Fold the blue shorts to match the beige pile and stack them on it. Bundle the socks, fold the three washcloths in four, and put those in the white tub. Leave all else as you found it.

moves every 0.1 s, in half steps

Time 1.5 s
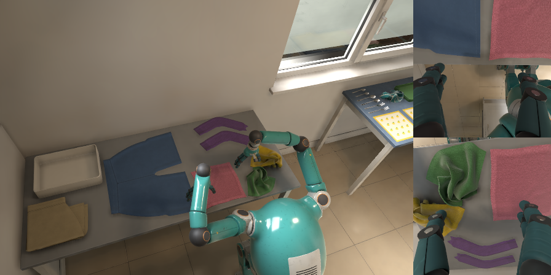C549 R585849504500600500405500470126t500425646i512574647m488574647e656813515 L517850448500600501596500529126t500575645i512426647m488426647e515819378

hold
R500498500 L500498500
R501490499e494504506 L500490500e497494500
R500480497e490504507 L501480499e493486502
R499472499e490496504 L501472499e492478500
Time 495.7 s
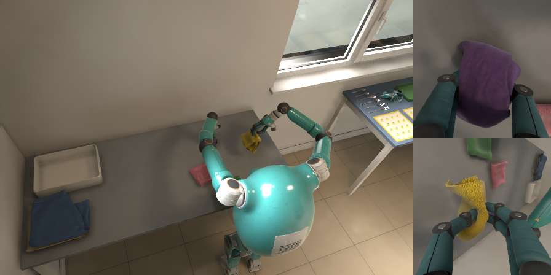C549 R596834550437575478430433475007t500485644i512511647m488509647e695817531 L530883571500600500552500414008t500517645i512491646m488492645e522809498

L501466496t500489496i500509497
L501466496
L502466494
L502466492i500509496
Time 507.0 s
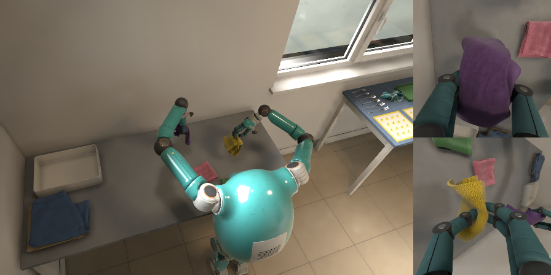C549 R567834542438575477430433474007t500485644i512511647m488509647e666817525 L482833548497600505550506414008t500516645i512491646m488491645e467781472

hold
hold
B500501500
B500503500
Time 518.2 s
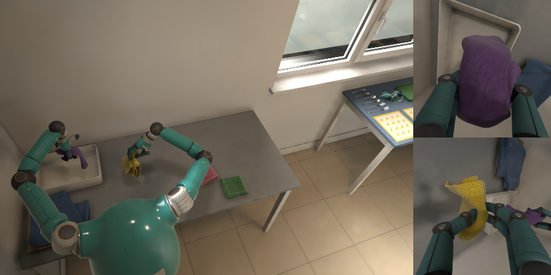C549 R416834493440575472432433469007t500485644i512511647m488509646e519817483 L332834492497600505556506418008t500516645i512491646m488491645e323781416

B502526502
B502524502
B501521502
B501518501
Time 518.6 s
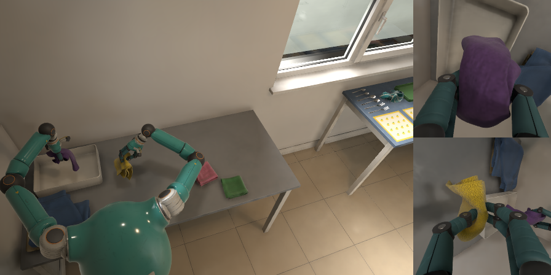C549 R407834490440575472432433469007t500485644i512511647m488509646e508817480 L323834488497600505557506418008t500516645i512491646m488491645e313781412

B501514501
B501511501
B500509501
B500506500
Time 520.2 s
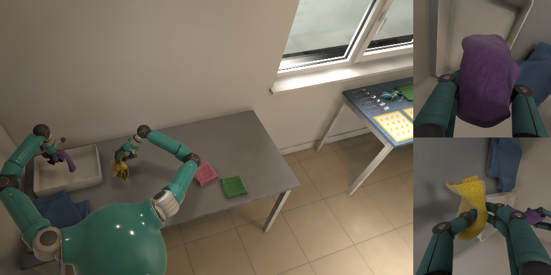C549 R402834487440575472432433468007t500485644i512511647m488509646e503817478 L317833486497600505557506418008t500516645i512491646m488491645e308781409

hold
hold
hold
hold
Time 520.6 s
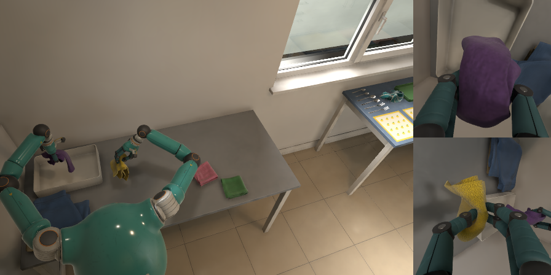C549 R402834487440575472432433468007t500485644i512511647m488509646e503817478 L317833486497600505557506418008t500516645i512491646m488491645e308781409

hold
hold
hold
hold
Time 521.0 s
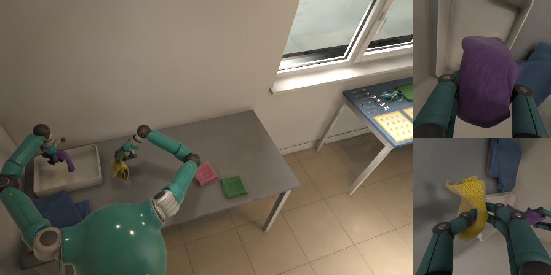C549 R402834487440575472432433468007t500485644i512511647m488509646e503817478 L317833486497600505557506418008t500516645i512491646m488491645e308781409

hold
hold
hold
hold
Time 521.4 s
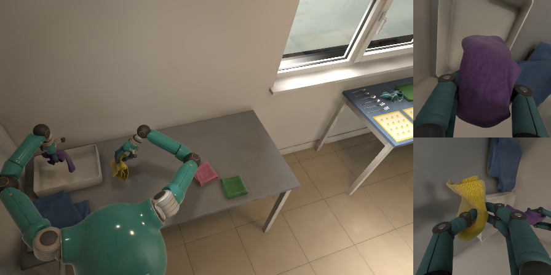C549 R402834487440575472432433468007t500485644i512511647m488509646e503817478 L317833486497600505557506418008t500516645i512491646m488491645e308781409

hold
hold
hold
hold
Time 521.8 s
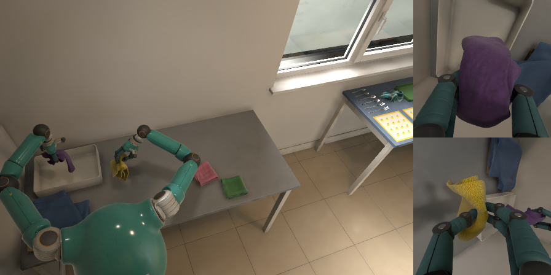C549 R402834487440575472432433468007t500485644i512511647m488509646e503817478 L317833486497600505557506418008t500516645i512491646m488491645e308781409

hold
hold
hold
hold
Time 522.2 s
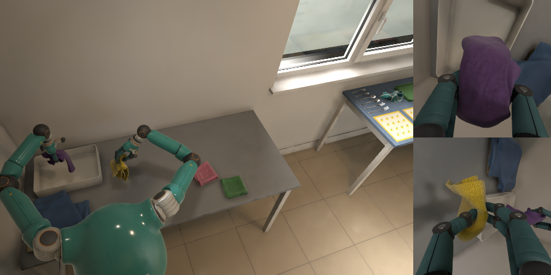C549 R402834487440575472432433468007t500485644i512511647m488509646e503817478 L317833486497600505557506418008t500516645i512491646m488491645e308781409

hold
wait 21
L501500503500494500500
L501502503500486500500
L502504505501478498500
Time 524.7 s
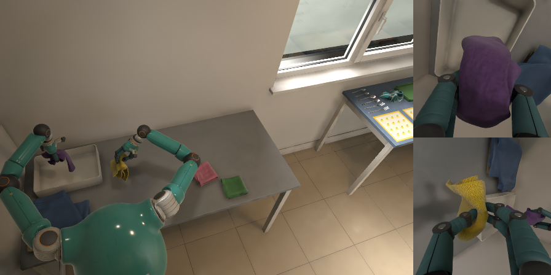C549 R402834487440575472432433468007t500485644i512511647m488509646e503817478 L318834486497600504562506422008t500516645i512491646m488492645e308781410

L502504505503472499500
L504504506503468499500
L503506508503466499500
L505506509501464498500
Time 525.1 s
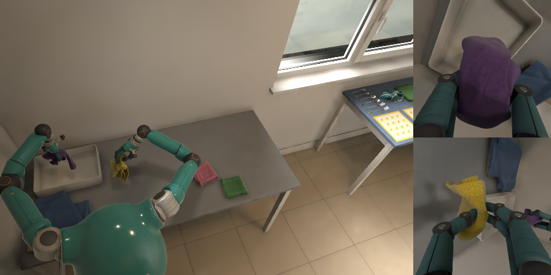C549 R402834487440575472432433468007t500485644i512511647m488509646e503817478 L318835488497600505579506439007t500516644i512492646m488492645e309782411

L505506509501464498500m500508497
L503506508503464499500
L503508508503464499500
L504508506503464499500
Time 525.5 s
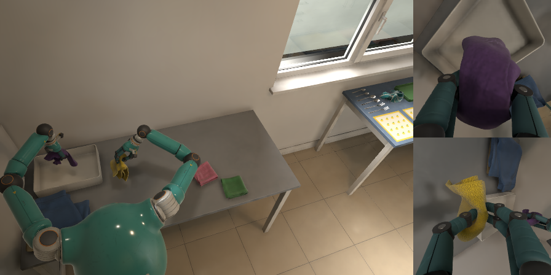C549 R402834487440575472432433468007t500485644i512511647m488509646e503817478 L319836489497600505593505463007t500516644i512492646m488492645e311783412

L504508506501464498500
L503506508501464498500
L503508508503464499500
L504508506503466499500
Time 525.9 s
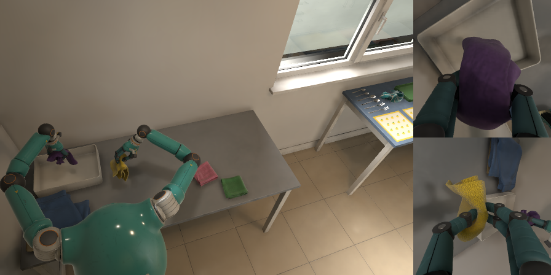C549 R402834487440575472432433468007t500485644i512511647m488509646e503817478 L320838491497600505599504489007t500516644i512492646m488492645e312783414

L505508504503466499500
L504508506503464497500
L504508506501464496500
L504508506501464498500
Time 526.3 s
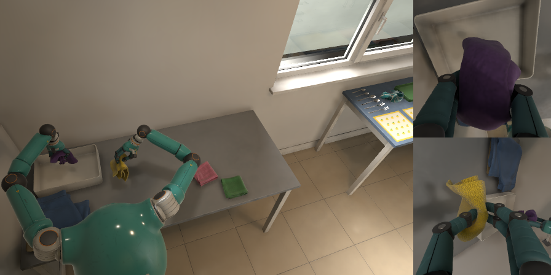C549 R402834487440575472432433468007t500485644i512511647m488509646e503817478 L321840492497600505599502512006t500516644i512492646m488493645e313784415

L504508506503464499500
L504508506503464499500
L505508504501464498500
L505508504501464498500
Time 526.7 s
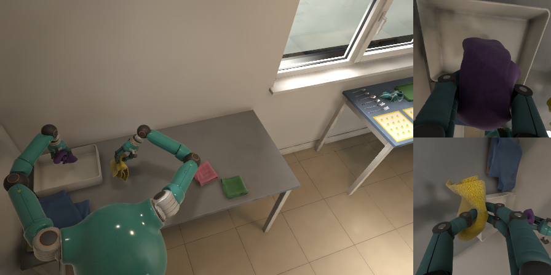C549 R402834487440575472432433468007t500485644i512511647m488509646e503817478 L322842493497600505591500542006t500516644i512492646m488493645e314785416

L505510504503464499500
L505510504503464499500
L503508503501464498500
L503508503501464498500
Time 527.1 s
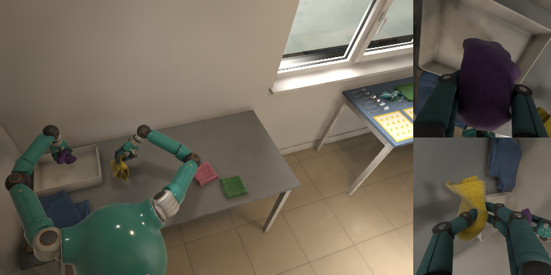C549 R402834487440575472432433468007t500485644i512511647m488509646e503817478 L323844494497600505576499565006t500515644i512492646m488493645e315786417

L505510504503466499500
L507512505503466499500
L505510504503464497500
L503510503503464497500
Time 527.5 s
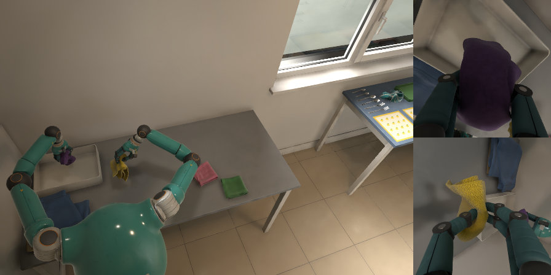C549 R402834487440575472432433468007t500485644i512511647m488509646e503817478 L324846495497600506557497582006t500515644i512492646m488493645e315787418

L503510503501464498500
L505512504501464498500
L505512504503464499500
L506512502503464499500
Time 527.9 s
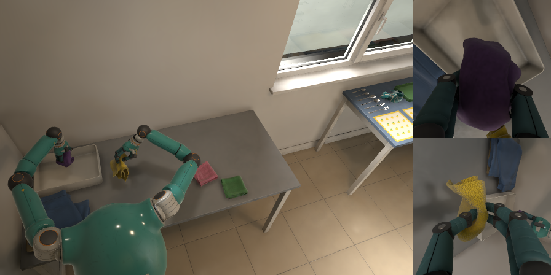C549 R402834487440575472432433468007t500485644i512511647m488509646e503817478 L325849496497600506532495595006t500515644i512492645m488493645e316789418

L506512502501464498500
L506512502501464498500
L505512504503464499500i500508497m500508497
L503512503503464499500
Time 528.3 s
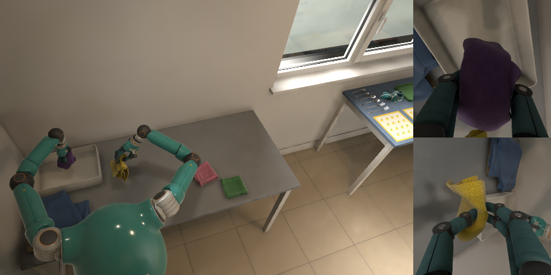C549 R402834487440575472432433468007t500485644i512511647m488509646e503817478 L326851497497600506506494600005t500515644i512493645m488493645e317790419

L504512501501464496500e504498501
L504512501501464496500t500490496i500508497
L505510504503466499500
L506514502503468499500
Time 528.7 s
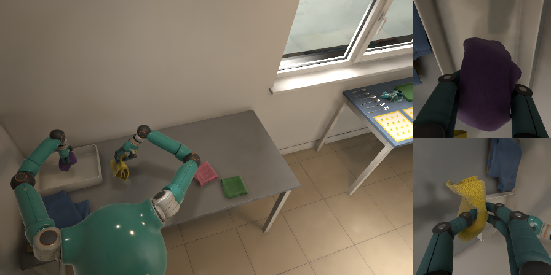C549 R402834487440575472432433468007t500485644i512511647m488509646e503817478 L327853497497600506483494598005t500515644i512493646m488493645e318790420

L504512501503472499500
L502508501501476498500
L503506499501482498500
L503504499500490500500
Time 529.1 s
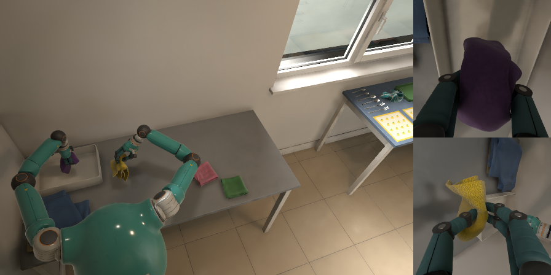C549 R402834487440575472432433468007t500485644i512511647m488509646e503817478 L327856497497600506465493593005t500515644i512493646m488494645e318791420

hold
hold
hold
hold
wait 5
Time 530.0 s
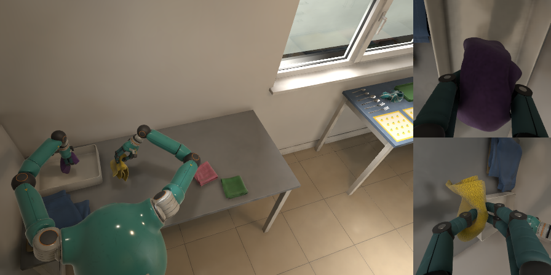C549 R402834487440575472432433468007t500485644i512511647m488509646e503817478 L327856497497600506464493593005t500515644i512493646m488494645e318791420

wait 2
L498506499
L496512499
L492520499
L490524498
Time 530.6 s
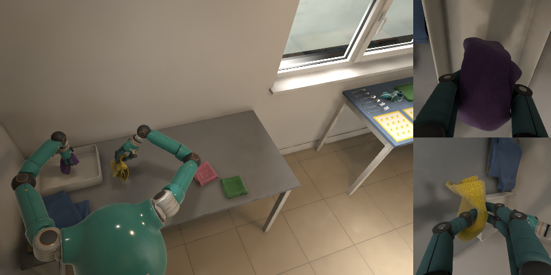C549 R402834487440575472432433468007t500485644i512511647m488509646e503817478 L327858497497600506464493593005t500515644i512493646m488494645e318792420

L487530495
L485530494
L481528494
L477526493
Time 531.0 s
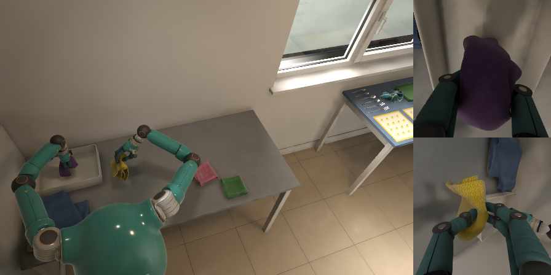C549 R402834487440575472432433468007t500485644i512511647m488509646e503817478 L323864496497600506464493593005t500515644i512493646m488494645e316796419

L473522491
L471520491
L470518490
L471518491
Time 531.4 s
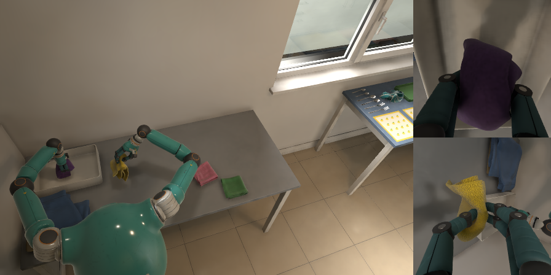C549 R402834487440575472432433468007t500485644i512511647m488509646e503817478 L318869494497600506464493593005t500515644i512493646m488494645e314798417

L471518491
L471520491
L471520491
L473518491
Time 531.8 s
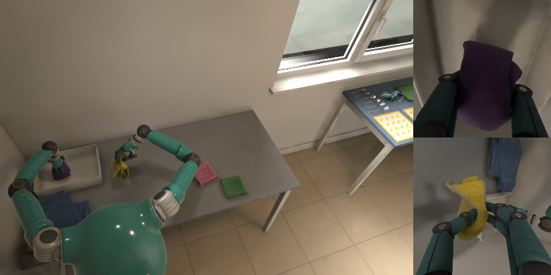C549 R402834487440575472432433468007t500485644i512511647m488509646e503817478 L312873492497600506464493593005t500515644i512493646m488494645e312800415

L471518491
L471520491
L471520491
L473518491
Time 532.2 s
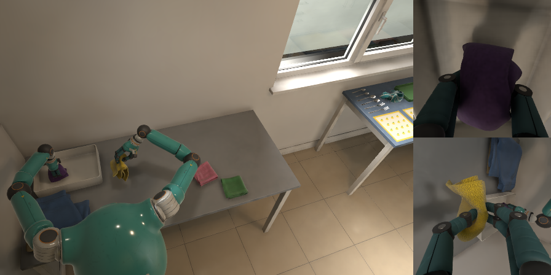C549 R402834487440575472432433468007t500485644i512511647m488509646e503817478 L305878490497600506464493593005t500515644i512493646m488494645e311803414

L473520491
L475520492
L475520492
L479518494
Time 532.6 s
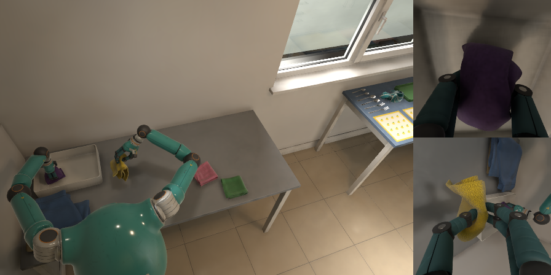C549 R402834487440575472432433468007t500485644i512511647m488509646e503817478 L299882488497600507464493593005t500515644i512493646m488494645e310806413

L483514495
L488510497
hold
L498502499
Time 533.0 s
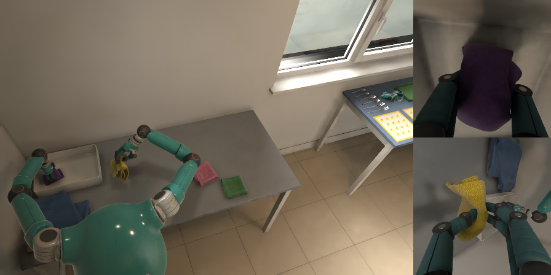C549 R402834487440575472432433468007t500485644i512511647m488509646e503817478 L296884488497600506463493593005t500515644i512493646m488494645e310807412

hold
hold
L494502498
L490504498
L492502499
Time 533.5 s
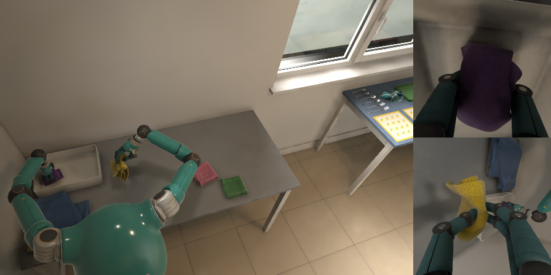C549 R402834487440575472432433468007t500485644i512511647m488509646e503817478 L295885487497600507463493593005t500515644i512493646m488494645e310808412

hold
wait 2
Lt500492497i500506498m500505498
Lt500510503i500486504m500486504
Lt500535505i500456505m500455505
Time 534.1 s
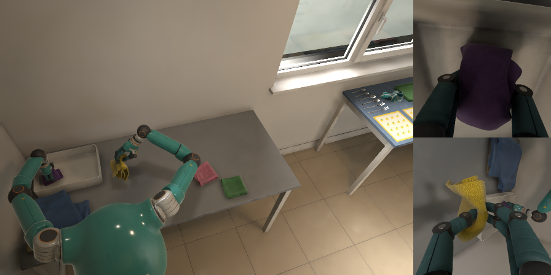C549 R402834487440575472432433468007t500485644i512511647m488509646e503817478 L295885487497600507463493593017t500520646i512486648m488486648e310808412

Lt500550501i500448502m500448502
Lt500540498i500458498m500457498
Lt500525496i500466493m500468494
Lt500512497i500476492m500485496
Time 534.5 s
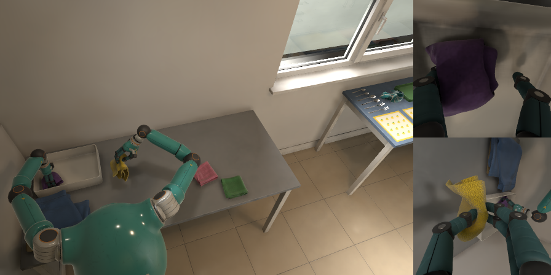C549 R402834487440575472432433468007t500485644i512511647m488509646e503817478 L295885487497600506463493593118t500568646i512432647m488433647e310808412

Lt500506499i500486495m500494498
Li500500499
Lt500499500i500506502
hold
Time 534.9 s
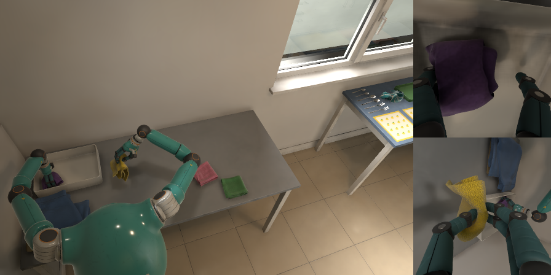C549 R402834487440575472432433468007t500485644i512511647m488509646e503817478 L295885487497600507463493593124t500570646i512428645m488430646e310808412

Lt500499500
Li500502501
hold
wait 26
L501498492
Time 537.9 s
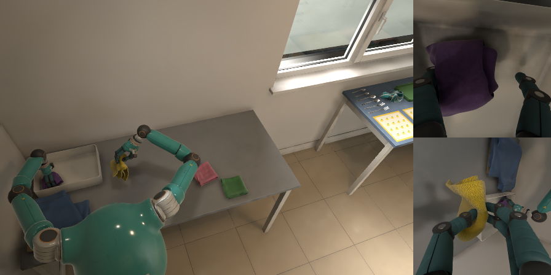C549 R402834487440575472432433468007t500485644i512511647m488509646e503817478 L295885487497600507463493593122t500570646i512431646m488430646e310808412

L505496483
L503496486
L502498494
hold
hold
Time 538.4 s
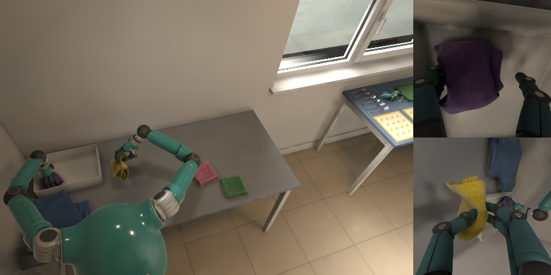C549 R402834487440575472432433468007t500485644i512511647m488509646e503817478 L296884485497600507463493593122t500570646i512431646m488430646e307806410

hold
L500488500
L500476500
L500464500
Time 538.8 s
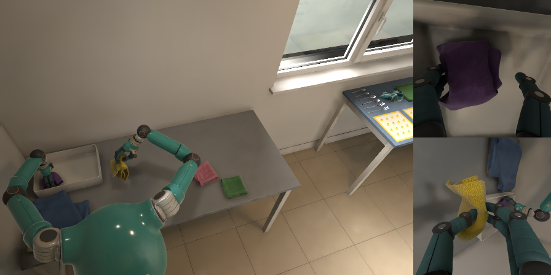C549 R402834487440575472432433468007t500485644i512511647m488509646e503817478 L296881485497600507463493593122t500570646i512431646m488430646e307805409

L501456498
L499446497
L499442497
L496442499
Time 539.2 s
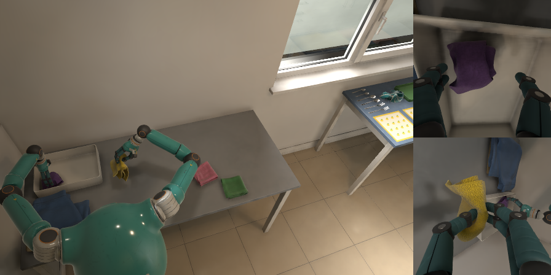C549 R402834487440575472432433468007t500485644i512511647m488509646e503817478 L296870484497600507464493593122t500570646i512431646m488430646e305799407

L493442497
L491442494
L490442494
L491442494
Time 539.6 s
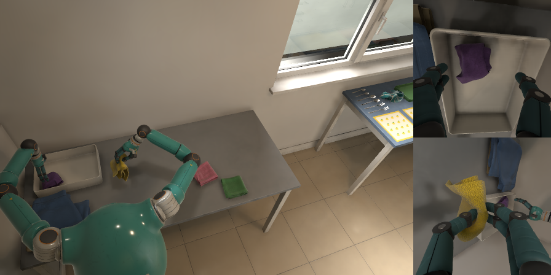C549 R402834487440575472432433468007t500485644i512511647m488509646e503817478 L294859484497600507464492593122t500570646i512431646m488430646e303792405

L493440495
L493440495
L493442495
L494446493
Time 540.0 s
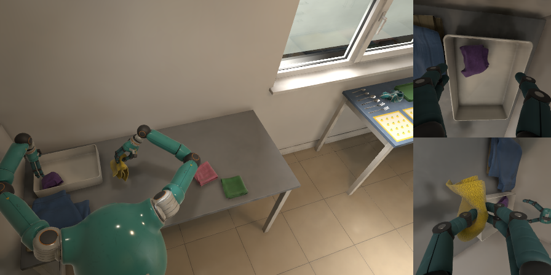C549 R402834487440575472432433468007t500485644i512511647m488509646e503817478 L292845482497600507464492593122t500570646i512431646m488430646e303786404

L496452494
L495462496
L496472499
L498484499
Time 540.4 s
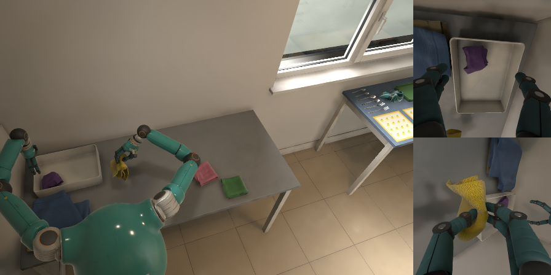C549 R402834487440575472432433468007t500485644i512511647m488509646e503817478 L291836481497600507464493593122t500570646i512431646m488430646e303782403

hold
hold
hold
L503500503 B500501501
L510500508500502500500 B500501504
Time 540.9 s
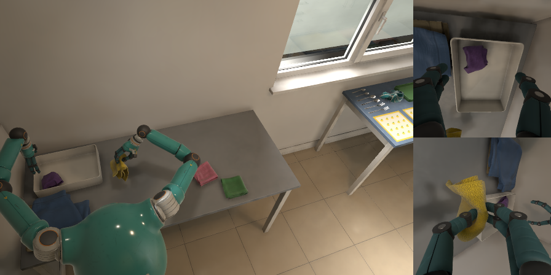C549 R402834487440575472433433468007t500485644i512511647m488509646e502817478 L291836481497600507464493593122t500570646i512431646m488430646e303782403

L517500516500504500500 B501502508
L526500521500504500500 B502503511
L532500528500506500500 B502504515
L536502533500508500500 B502505518
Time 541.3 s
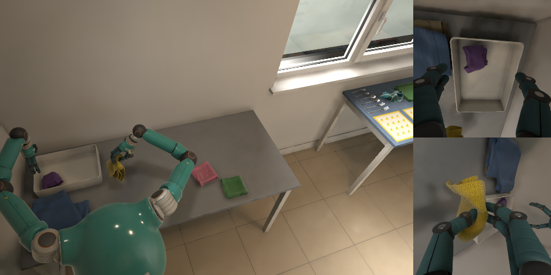C549 R397834487441575470434433466007t500485644i512511647m488509646e498817480 L292836482497600506464493593122t500570646i512431646m488430646e304782404

L541500536500508500500 B502506520
L544500538500508500500 B502506520
L545500539500508500500 B502506521
L544500537500508500500 B502505521
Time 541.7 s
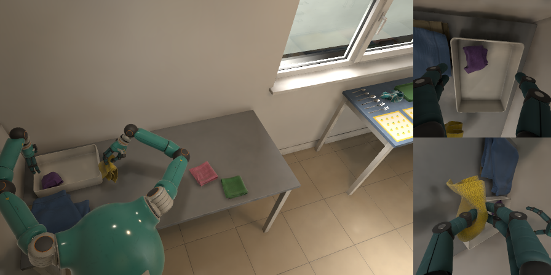C549 R386834484443575466436433462007t500485645i512511647m488509646e488817484 L291836481497600506464493593122t500570646i512431646m488430646e306783404

L541498535500508500500 B502505519
L536500531500506500500 B502505517
L531500526500506500500 B502504514
L521500519 B501503511
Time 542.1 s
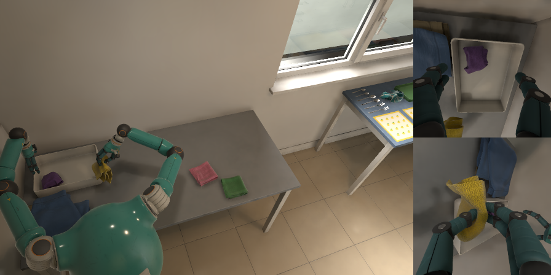C549 R378834482445575463438433459007t500485645i512511647m488509646e480817488 L291836481497600506464493593122t500570646i512431646m488430646e308783405

L515498514500502500500 B501502507
hold
L502500501
hold
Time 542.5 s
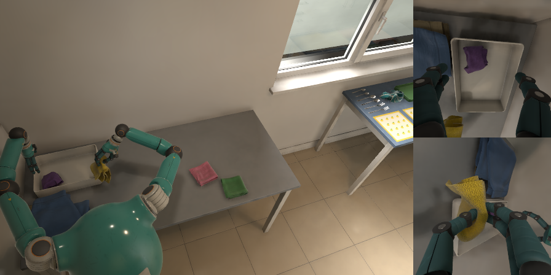C549 R377834482445575463438433458007t500485645i512510647m488509646e478817488 L291836481497600506464493593122t500570646i512431646m488430646e309783405

hold
hold
L500500500
hold
